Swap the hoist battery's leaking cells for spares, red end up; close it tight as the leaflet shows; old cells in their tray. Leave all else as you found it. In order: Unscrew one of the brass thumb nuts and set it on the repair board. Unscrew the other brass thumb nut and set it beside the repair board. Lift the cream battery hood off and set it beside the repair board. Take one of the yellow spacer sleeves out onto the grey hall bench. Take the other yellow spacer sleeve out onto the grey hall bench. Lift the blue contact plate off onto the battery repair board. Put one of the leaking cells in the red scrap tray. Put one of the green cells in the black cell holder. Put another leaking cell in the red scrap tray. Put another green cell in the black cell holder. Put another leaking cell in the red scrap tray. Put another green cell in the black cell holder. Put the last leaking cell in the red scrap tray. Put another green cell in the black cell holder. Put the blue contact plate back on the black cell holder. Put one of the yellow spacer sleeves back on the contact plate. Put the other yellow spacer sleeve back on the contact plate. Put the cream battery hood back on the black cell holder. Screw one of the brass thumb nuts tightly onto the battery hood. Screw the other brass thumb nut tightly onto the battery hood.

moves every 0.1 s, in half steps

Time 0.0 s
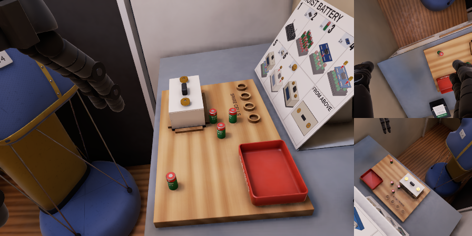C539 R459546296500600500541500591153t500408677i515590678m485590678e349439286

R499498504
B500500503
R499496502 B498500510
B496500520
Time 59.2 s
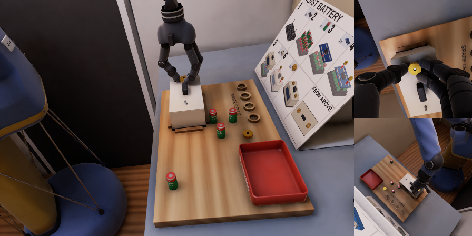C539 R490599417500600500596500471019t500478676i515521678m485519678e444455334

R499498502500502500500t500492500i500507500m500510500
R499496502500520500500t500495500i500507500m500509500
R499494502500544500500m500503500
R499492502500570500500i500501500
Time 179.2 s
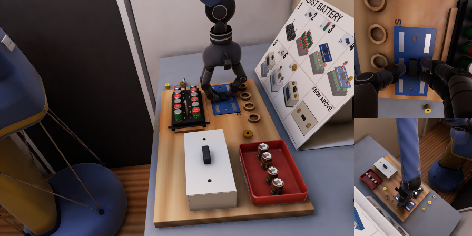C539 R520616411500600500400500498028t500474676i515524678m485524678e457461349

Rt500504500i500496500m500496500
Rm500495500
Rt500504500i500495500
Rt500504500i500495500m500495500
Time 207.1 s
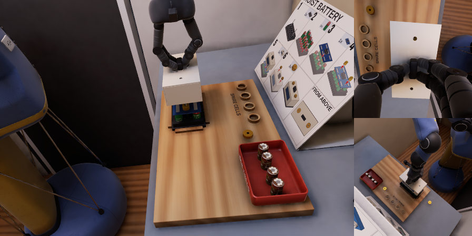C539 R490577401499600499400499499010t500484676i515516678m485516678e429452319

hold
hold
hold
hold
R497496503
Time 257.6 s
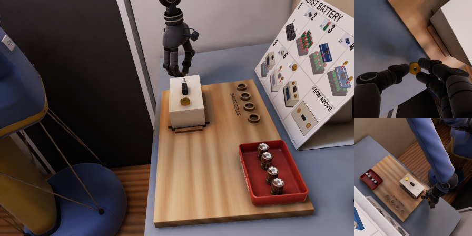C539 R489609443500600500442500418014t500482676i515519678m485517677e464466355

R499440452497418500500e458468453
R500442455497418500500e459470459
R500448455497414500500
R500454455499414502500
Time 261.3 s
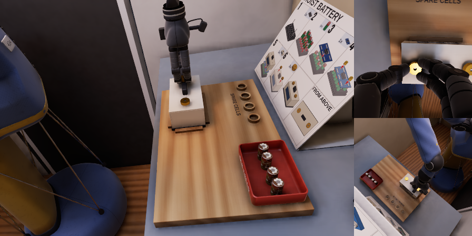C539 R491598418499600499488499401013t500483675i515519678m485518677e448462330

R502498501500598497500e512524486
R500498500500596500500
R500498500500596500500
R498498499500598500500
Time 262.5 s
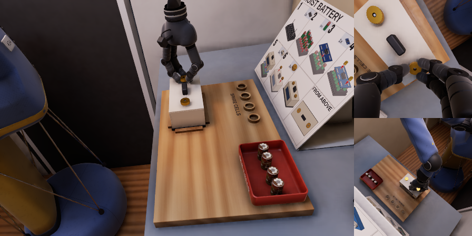C539 R491598416499600500427500569013t500482675i515518677m485518677e451472323

R496496499498596499500e506522490
R494498500500596500500
R494498500500594500500
R494498500500592500500
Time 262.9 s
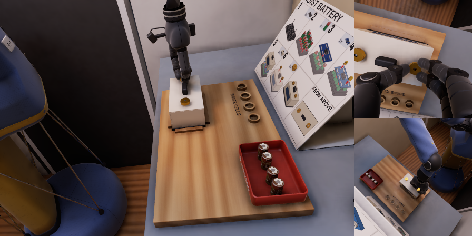C539 R491598416499600499491501600013t500482676i515518677m485518677e452475322

R494498500501592498500
R494498500501592498500e505520488
R494498500500594500500
R493498502500594500500e507518495
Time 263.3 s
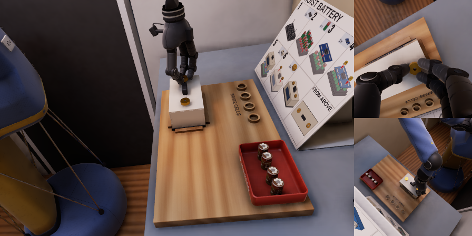C539 R490598416500600499557501582013t500482676i515518677m485517677e453478320

R495498503500594500500
R495498503500592500500t500504499m500497499
R495498503500582500500t500502500i500498500m500499500
R495498503500564500500t500499500i500501500m500501500e505516494
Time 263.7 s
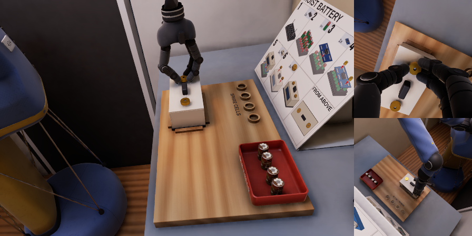C539 R490598416499600499595501531014t500482676i515519678m485518678e453479320

R496498502500538500500t500498500i500502500m500502500
R497498500500514500500t500497500i500503500m500503500
Rt500496500i500504500m500504500
Rt500494500i500506500m500505500
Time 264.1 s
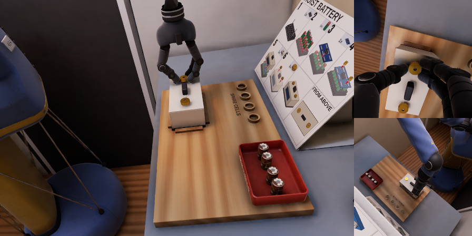C539 R490599416499600499598501519022t500478676i515522678m485522678e454480320

Ri500506500
R499496502500482500500i500503500
R500496503500458500500t500498500
R499494502500434500500m500501500e493484505
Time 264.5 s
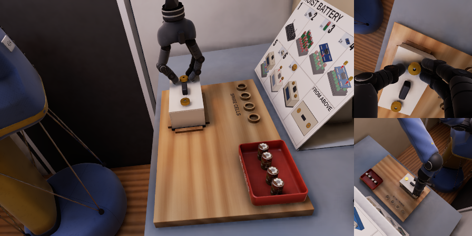C539 R490598416499600499592501540029t500474676i515526678m485525678e454479320

R498492499500418500500
R498488499500410500500
R500490500500406500500
R500490500500406500500
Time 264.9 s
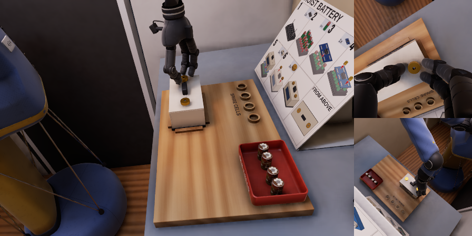C539 R490597416499600499545501589030t500473676i515526678m485525678e452475322

R500494500500408500500
R499494502500408500500e500496500
R500496500500406500500t500499501
R500498500500406500500
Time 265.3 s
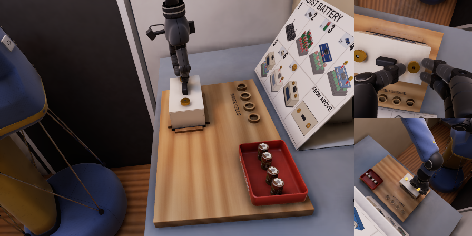C539 R491597416499600499477500597030t500474676i515526678m485525678e451472323

R499498502500408500500
R497496503500406500500
R499496502500406500500e497496503
R499496502500408500500
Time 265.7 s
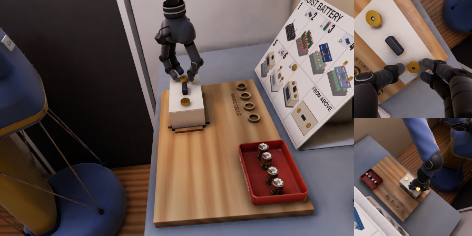C539 R491597416499600499419500559031t500473677i515526678m485525678e450469324

R499498502500406500500
R499496504500402500500
R497496503500404500500e499492504
R497496503500404500500
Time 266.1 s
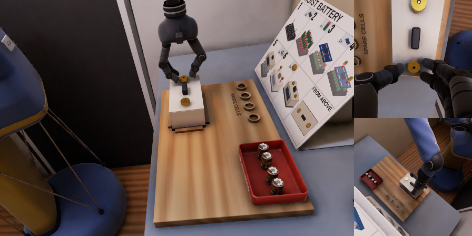C539 R491596417499600499401499489031t500473677i515526678m485525678e449466327

R497498503500402500500
R497498503500404500500
R496498502500404500500
R495496503500404500500e496494502
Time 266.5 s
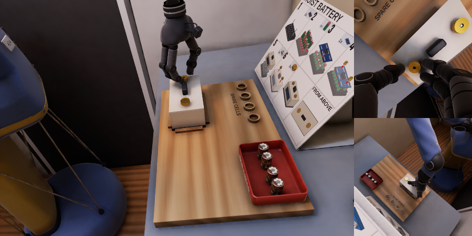C539 R491597417499600499434499425031t500473677i515526678m485525678e447461330

R496496502500404500500
R496498502502402501500
R494498500502404501500i500500501
R494498500500404500500
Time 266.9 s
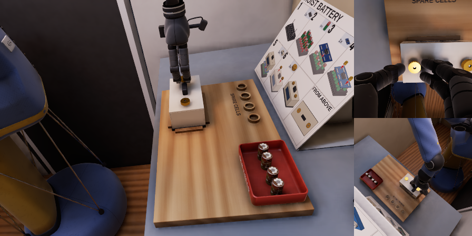C539 R491597417499600499501499400030t500473677i515526678m485525678e446458332

R494498500500404500500
R494500500500402500500t500503500i500497500m500498500
R496502499500404500500t500505500i500494500m500496501
R497502497500402500500t500505500m500497501e499496504
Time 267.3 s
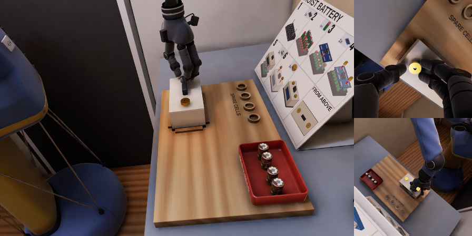C539 R490597417500600499568499427023t500476677i515522678m485522678e444454335

R496504499502410501500t500505500i500494500m500496501
R497504500502426501500t500501500i500499500m500499500
R497502500500462500500t500504499i500496499m500496499
R496500502500510500500t500507498i500494498m500495498
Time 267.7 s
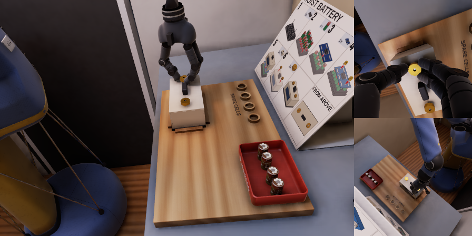C539 R490599417499600499592500461017t500480676i515519678m485520678e444453336

R497498503501552498500t500509496i500492497m500493497
R497498503501580498500t500506498i500494498m500494498
R500496503500594500500t500506497m500493498
R500496503498598499500m500494498
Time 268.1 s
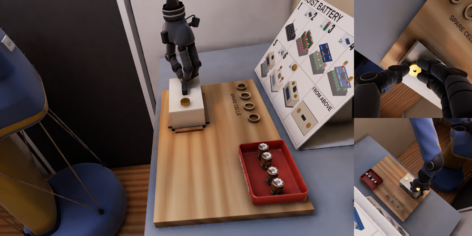C539 R491598417500600499553499415013t500482676i515516677m485519678e445455335

R497500500500598500500
R497500500503600500500
R498500499503600500500e514534475
R497500500501598498500m500491497
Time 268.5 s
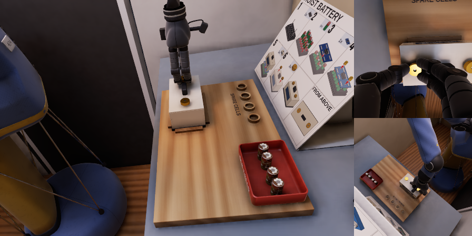C539 R491599417499600499482499402013t500482675i515515677m485519678e447459332

R497498500501598498500i500497499m500492497
R497500500501598498500
R497500500501600498500i500498499
R497500500503600500500e511532481
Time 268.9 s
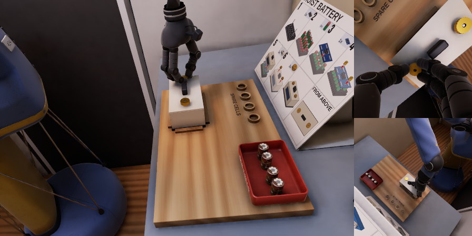C539 R491599417500600499420499440013t500482675i515516677m485519678e448462330

R497498500503598500500
R497498500500598500500
R496498502500598500500
R496498502500596500500e509528484
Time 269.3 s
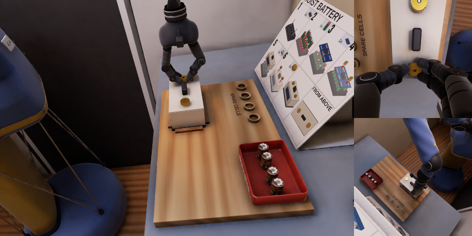C539 R491599416499600499400499509013t500482675i515516677m485519678e449466327

R497498500501598498500
R497498500501596498500
R496498502500596500500
R497498503500594500500
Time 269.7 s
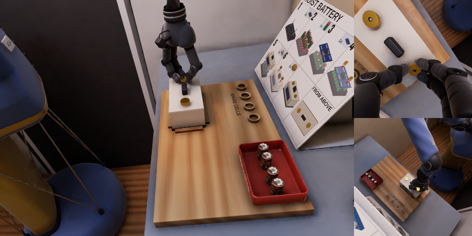C539 R491599416499600499432500573013t500482675i515516677m485519678e450470324

R497498503500594500500e509522489
R497498503500592500500
R497498503500594497500
R497498503500594497500
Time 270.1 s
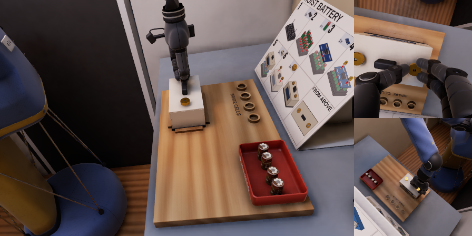C539 R490599416500600499495501600013t500481675i515515677m485518677e451473323

R497498503500594500500e508522488
R499498502500594500500
R499498502501594498500
R497498503500592497500
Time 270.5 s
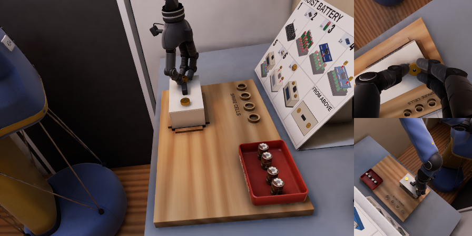C539 R490599416499600500562501579013t500481675i515515677m485518677e452476321

R497498503498594499500e508518494
R499498502500590500500t500505499i500499500m500495499
R499498502500576500500t500501500m500499500
R497498500500560500500t500499500i500501500m500501500
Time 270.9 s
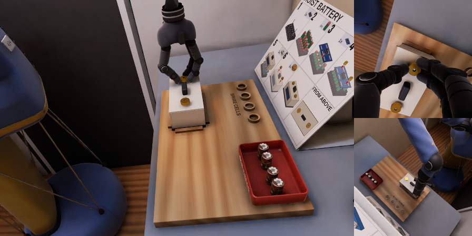C539 R490599417499600499596501529014t500481676i515515677m485519678e453478321

R497498500500534500500t500498500i500503500m500502500
Rt500497500i500504500m500503500
Rt500496500i500505500m500504500
hold
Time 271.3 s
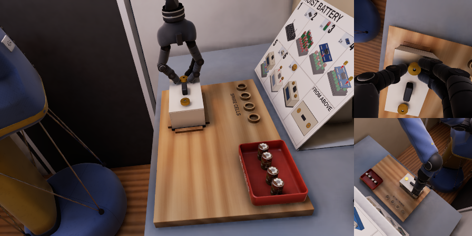C539 R490599416499600499598501519022t500477676i515520677m485522678e453478321

Rt500499500i500503500m500503500
Ri500501500m500503500
R497496500498484499500m500502500
R497494500500460500500m500501500
R499492502500436500500t500499500i500502500e493486502
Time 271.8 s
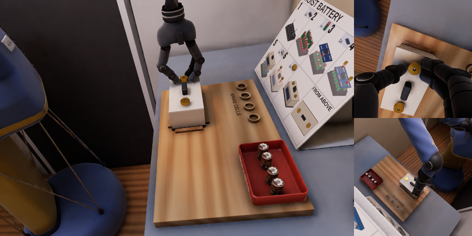C539 R490599416499600499594501533024t500476676i515521677m485525678e453477321

R500492500500418500500t500498500i500503500e490480505
R498490499500410500500t500497501i500503501e492484503
R498490499500408500500m500501500e494490500
R500490500500408500500i500502501e496490502
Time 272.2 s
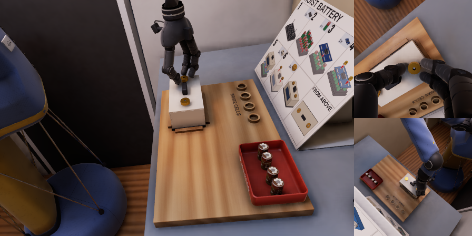C539 R490597416499600499555501584028t500474676i515524678m485525678e451473322

R500492500500406500500e495490503
R500494500500406500500e496492505
R500496500500406500500
R500498500500408500500t500498500
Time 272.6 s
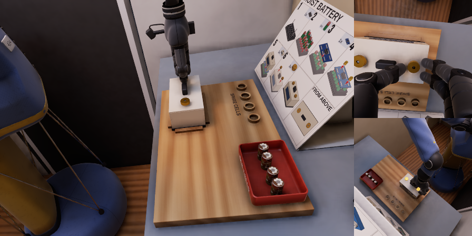C539 R491597416499600499487500599029t500474676i515525678m485526678e450470324

R499498502500408500500
R499496502500408500500
R499496502500406500500e499494504
R499496502500406500500
